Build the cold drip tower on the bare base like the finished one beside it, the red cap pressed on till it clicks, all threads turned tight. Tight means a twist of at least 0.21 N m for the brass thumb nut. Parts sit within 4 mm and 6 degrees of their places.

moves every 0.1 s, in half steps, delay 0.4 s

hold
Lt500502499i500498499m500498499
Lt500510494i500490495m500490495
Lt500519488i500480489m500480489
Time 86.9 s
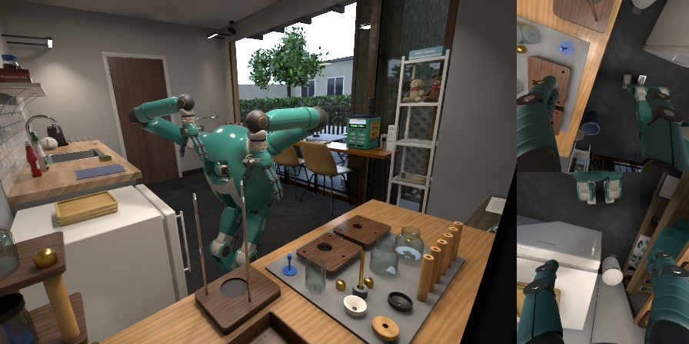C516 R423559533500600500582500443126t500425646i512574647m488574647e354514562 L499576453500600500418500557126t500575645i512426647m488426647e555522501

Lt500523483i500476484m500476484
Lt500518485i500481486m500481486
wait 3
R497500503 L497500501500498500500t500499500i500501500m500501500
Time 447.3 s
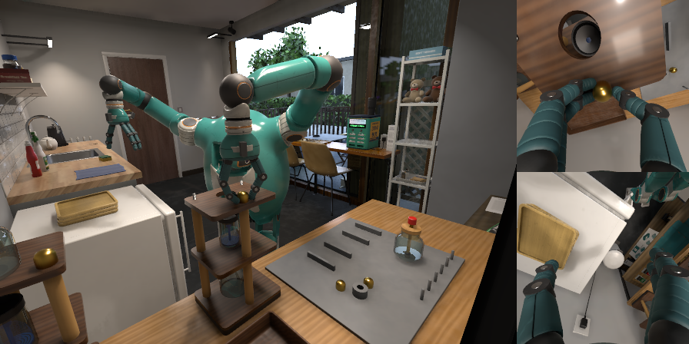C516 R361539502500600499595500469126t500425646i512574647m488574647e358496576 L489555391500600500596500527022t500522645i512483647m488481647e547485437

L500500500500572500500t500484494i500513495m500512496
L500500500500604500500
L500500500500614500500
L500500500498614499500
L500500500498616499500
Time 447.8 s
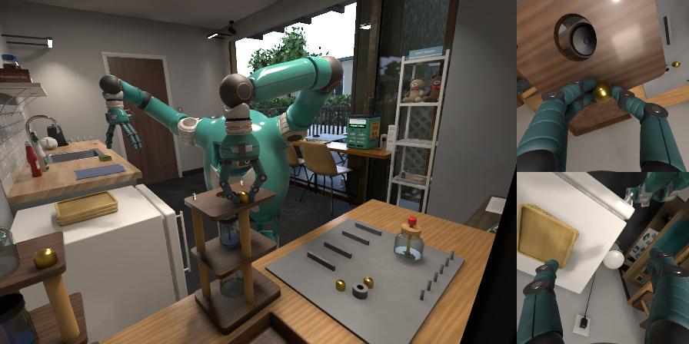C516 R361539502500600499595500469126t500425646i512574647m488574647e358496576 L489555391500600500599500512018t500519645i512484647m488484646e547486436

L500500500500616500500e504512495
L500500500500612500500
L500500500500614500500
L502500501500614500500
L501500503498616499500
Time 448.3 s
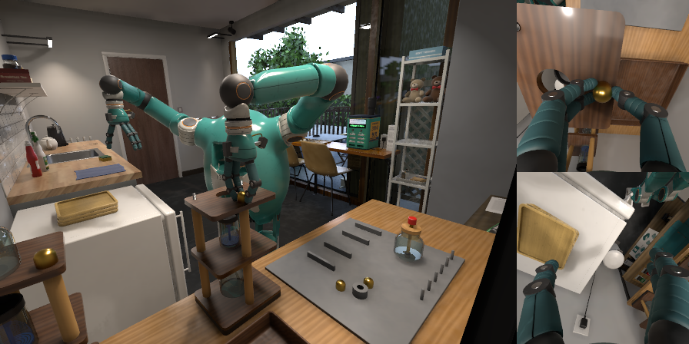C516 R361539502500600499595500469126t500425646i512574647m488574647e358496576 L489555391500600500557500418018t500519645i512484647m488484646e550491434

L501500503498614499500t500482493i500514495m500514495
L502500501500612500500t500479491i500516494m500515494e502508496
L502500501500614500500t500477489i500517492m500516493
L502500501498614499500
L502500501498614499500i500517493
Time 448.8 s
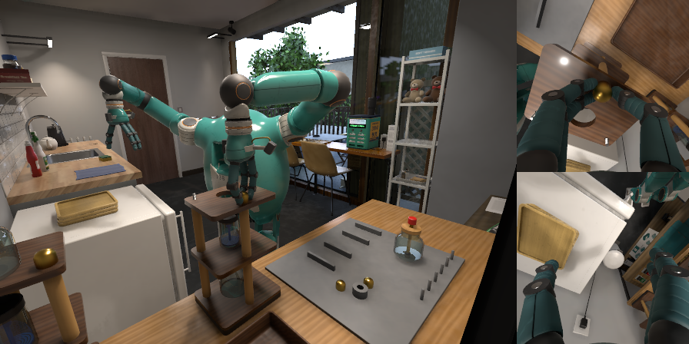C516 R361539502500600499595500469126t500425646i512574647m488574647e358496576 L489555391500600500454500411018t500520645i512485646m488484646e551495432

L502500501498614499500t500477490i500516493
L504498502500614500500
L504498502501616498500e501506498
L504500502498616499500
L504500502498588499500
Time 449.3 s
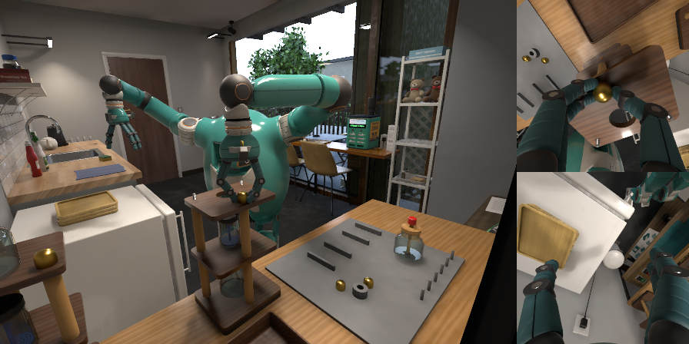C516 R361539502500600499595500469126t500425646i512574647m488574647e358496576 L489555391500600500400500498017t500520645i512485646m488484646e552499431

L504498502500542500500
hold
hold
L504500500500518500500
L504500500500538500500
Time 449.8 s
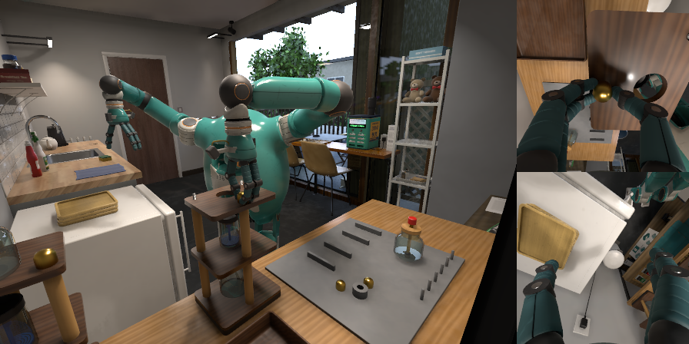C516 R361539502500600499595500469126t500425646i512574647m488574647e358496576 L489555391500600500440500580017t500519645i512485646m488484646e553502430

L504498500500544500500
L504498500500544500500
L504500500498546499500
L504500500499542497500
L504498500501526498500
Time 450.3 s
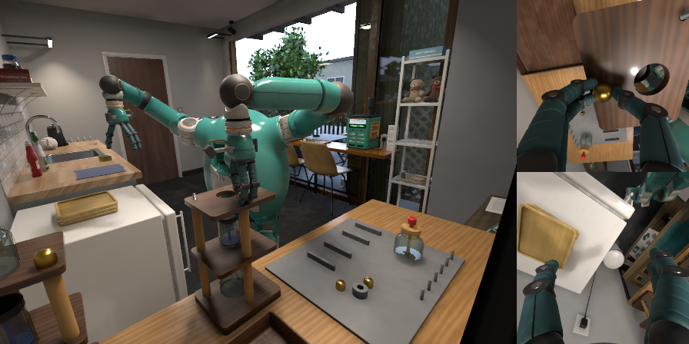C516 R361539502500600499595500469126t500425646i512574647m488574647e358496576 L489555391500600500457500590017t500519645i512485646m488484646e553503429

hold
hold
L504498500500520500500
L503500499500542500500e501494503
L503500499498550499500
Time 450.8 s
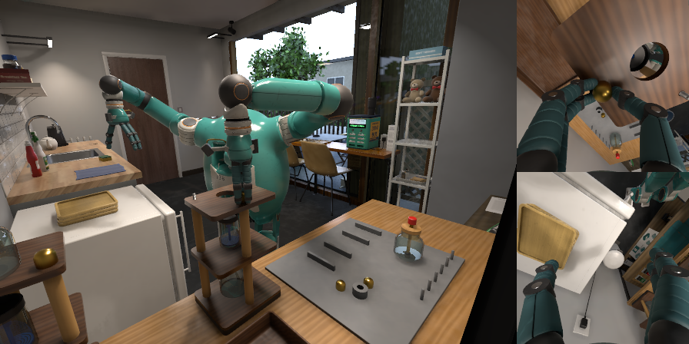C516 R361539502500600499595500469126t500425646i512574647m488574647e358496576 L489555391500600500490500599017t500519645i512485646m488484646e552504429

L504498500498550499500
L504498500500550500500
L503498499500552500500
L503498499500550500500
L503498499500548500500
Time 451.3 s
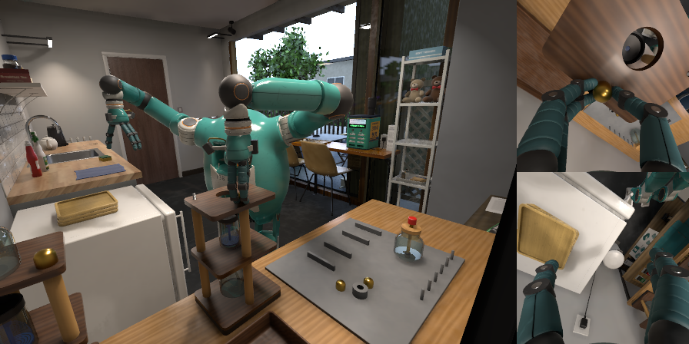C516 R361539502500600499595500469126t500425646i512574647m488574647e358496576 L489555391500600500520500598017t500519645i512485646m488484646e552504429

L503498499500530500500
hold
hold
L503498499500514500500
L503498499500530500500
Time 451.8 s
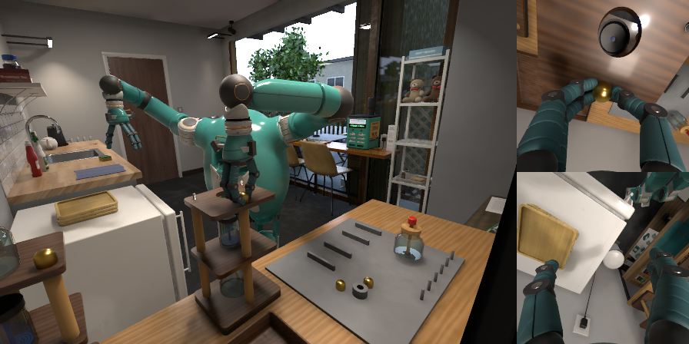C516 R361539502500600499595500469126t500425646i512574647m488574647e358496576 L489555391500600500562500579017t500519645i512485646m488484646e553506428

L503498499500536500500
L503498499498534499500
L503498499498522499500
hold
hold
